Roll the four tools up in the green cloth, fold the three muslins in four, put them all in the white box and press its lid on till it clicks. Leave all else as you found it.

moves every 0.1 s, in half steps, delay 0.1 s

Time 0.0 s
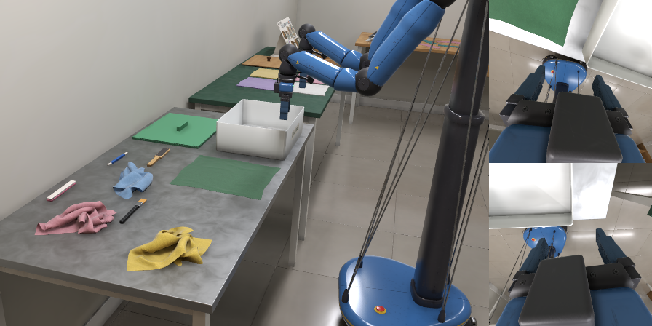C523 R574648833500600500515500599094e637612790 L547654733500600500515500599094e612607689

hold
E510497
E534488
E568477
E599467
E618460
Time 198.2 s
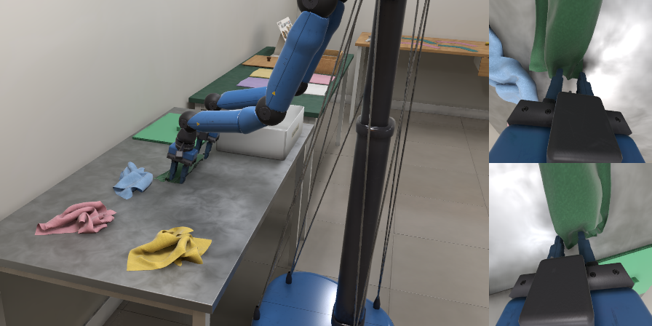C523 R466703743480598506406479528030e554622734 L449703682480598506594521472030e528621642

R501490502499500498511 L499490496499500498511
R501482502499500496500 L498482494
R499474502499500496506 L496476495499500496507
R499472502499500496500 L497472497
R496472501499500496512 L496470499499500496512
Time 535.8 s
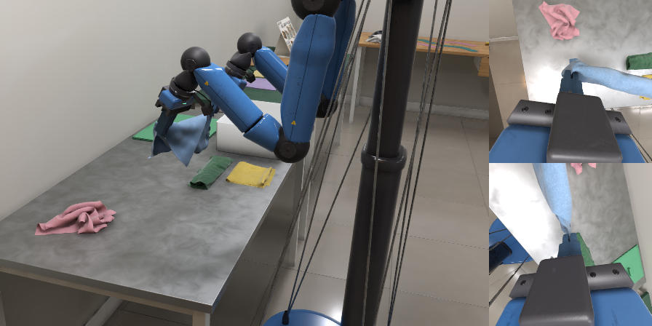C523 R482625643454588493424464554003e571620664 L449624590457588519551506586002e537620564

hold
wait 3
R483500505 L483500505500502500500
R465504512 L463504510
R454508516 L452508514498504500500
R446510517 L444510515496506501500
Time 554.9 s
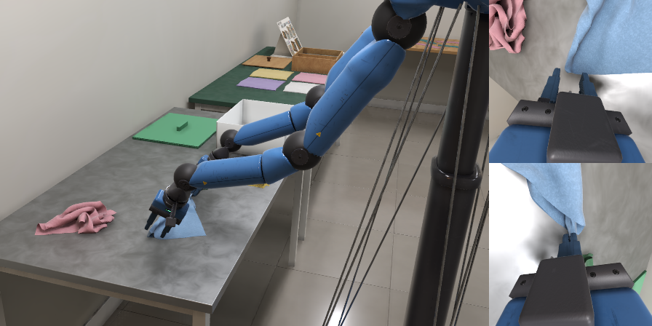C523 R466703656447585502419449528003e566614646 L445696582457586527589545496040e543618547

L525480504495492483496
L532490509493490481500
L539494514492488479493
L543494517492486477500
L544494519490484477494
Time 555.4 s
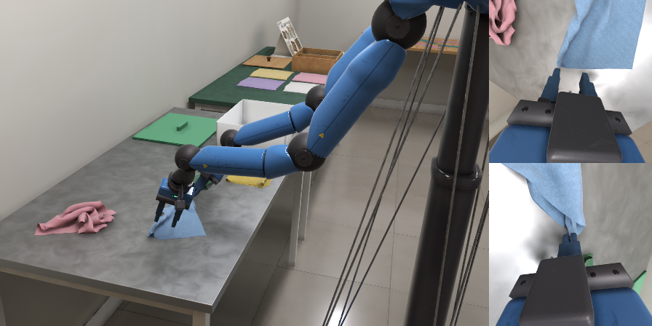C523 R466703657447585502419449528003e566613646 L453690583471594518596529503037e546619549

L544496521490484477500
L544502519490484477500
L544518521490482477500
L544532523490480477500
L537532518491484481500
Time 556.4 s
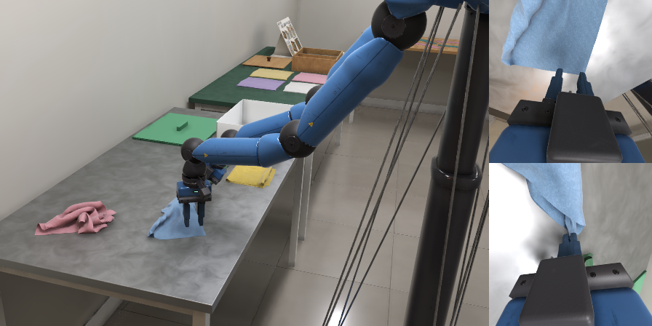C523 R466703657447585502419449529003e566613646 L472697592500600500596500526031e541614559

hold
hold
L502508502
L506518501
L511526502
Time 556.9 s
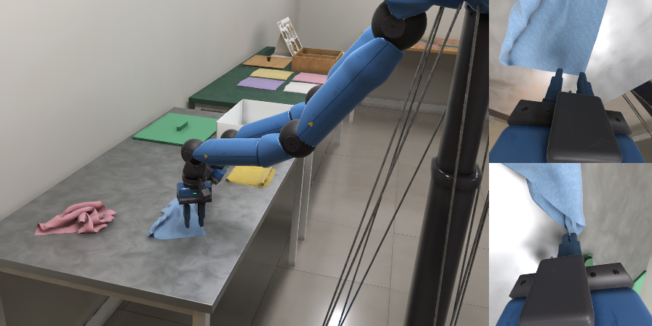C523 R466703657447585502419449529003e566613646 L472698592500600500596500526031e541614559

L511530502
L509526503
L506518501500502500500
hold
hold
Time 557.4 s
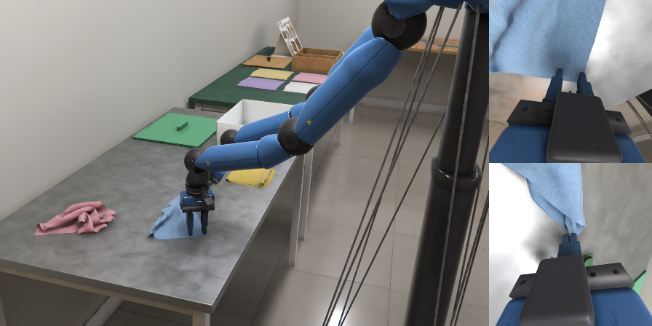C523 R466703657447585502419449528003e566613646 L474705593500600500597500526031e540613560

hold
L502500500
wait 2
L500502500
L500504500
L500504500
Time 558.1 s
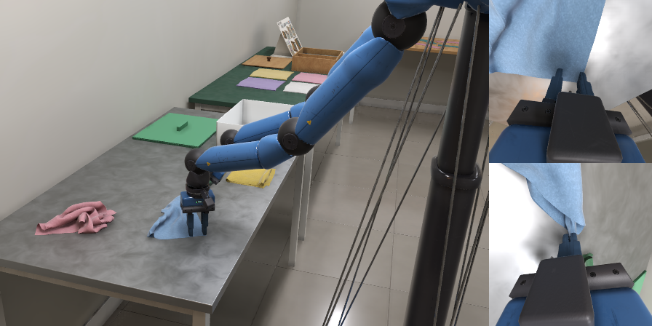C523 R466703657447585502419449528003e566613646 L475705593500600500597500526031e540613560

L500506500500500500490
L500506500500500500490
L500504500500500500490
L500504500500500500490
L502504500500500500490
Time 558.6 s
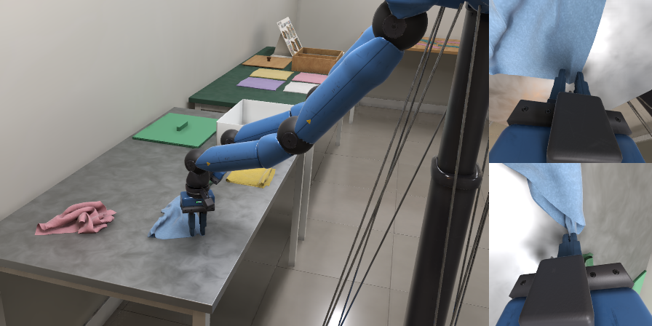C523 R466703656447585502419449528003e566613646 L474705593500600500597500526021e539613560

L502504498500500500490
L502504498500500500490
L502504500500500500491
L502504500500500498495
R500500500
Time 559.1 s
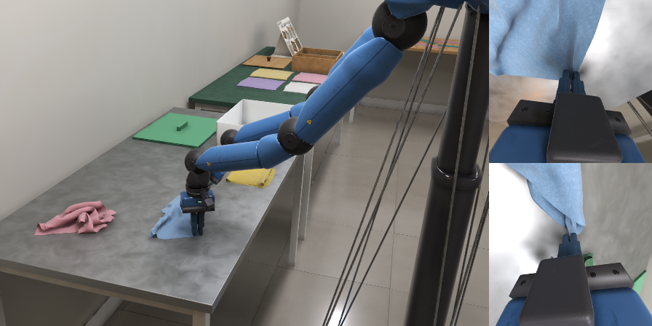C523 R466703657447585502419449528003e566613646 L474705593500600500597500525003e539613560

L500504500500500500495
hold
L502506498
hold
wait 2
R504488499503494493500 L502490498503504506500
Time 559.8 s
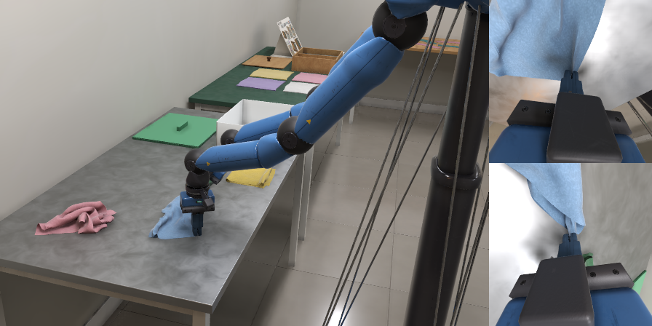C523 R467703657447585502419449529003e567614646 L474705593500600500597500525002e539613560

R508472499506486489500 L499474496506510513500
R513460496510482486500 L499456496509514521500
R517452495512480484500 L501444496510516525500
R522446496511478482500 L503438493510518527500
R522442496511480482500 L503436493510518525500
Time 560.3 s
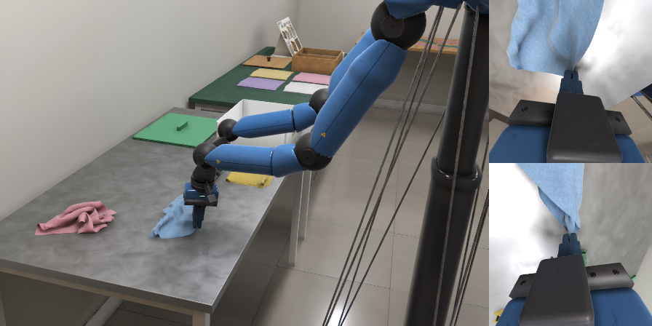C523 R469695656456590501411456514003e570616645 L474697592486599507598513516002e552622553

R522444496508484487500 L503438495508518521500
R521448494507488491500 L503440495505516517500
R522452496 L505446495502512512500
R523452494500502498500 L510450496499512508500
R528454495498504500500 L512452496499510506500
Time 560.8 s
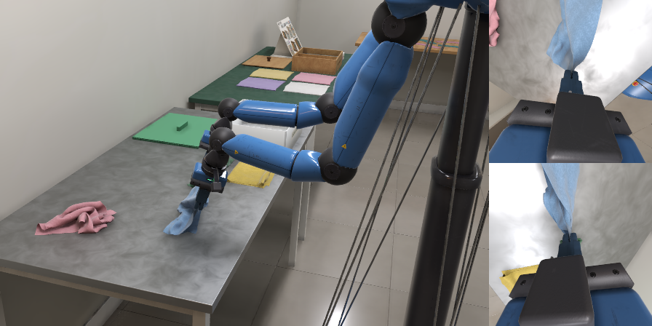C523 R475679655465594503406465499003e575619644 L475680591470594516595530503002e565627547

R530456495496506503500 L511454494499510506500
R534456494496508503500 L513454494499510504500
R536458494496510503500 L515456493498508502500
R537458494496510503500 L515458493498508502500
R537458494497510505500 L515458495499508504500
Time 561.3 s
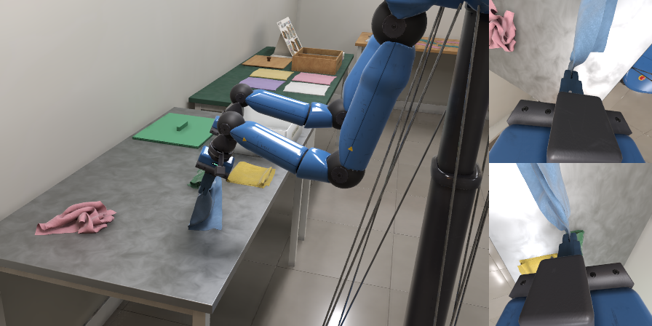C523 R484667654464593503407464507003e584623643 L479667589467593518594534494002e569628545

R537458494497510505500 L517458495499506504500
R540458495496510503500 L519460495499506504500
R539460493496510503500 L519460495499506504500
R537460494497508505500 L519458493499506504500
R541456491497506505500 L523456492499508504500
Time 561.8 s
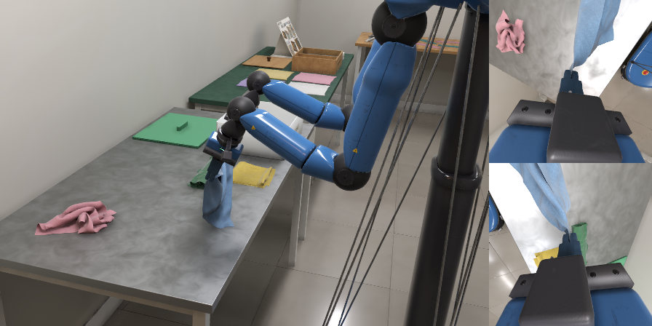C523 R495655652460592503410460517003e594626642 L484656588465592519592538487002e572628543

R545454491497506505500 L529454491499508504500
R549450490497506507500 L533450491501506506500
R551450490497506507500 L535450490501506508500
R551452488499506506500 L537452492501506508500
R547454488499506506500 L535454492501504506500
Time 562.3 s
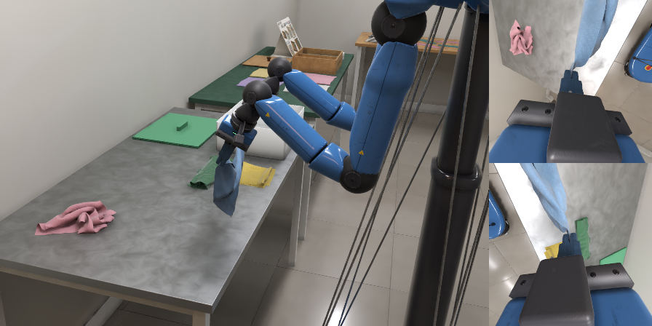C523 R508642649455589503413456523003e604629641 L492642585461589522588543481002e577629541

R541460489497504507500 L531460493499504506500
R535466492499504504500 L525466494499504504500
R525476494498502502500 L517476495500504502500
R515484495 L512484496500502502500
R508492499
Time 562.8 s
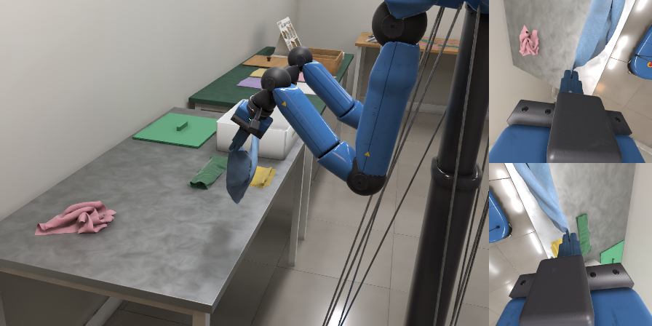C523 R519632647451587504417452527003e611630640 L500632583457587523585548478002e581630539

R502498500500502500500 L502498500
hold
hold
hold
hold
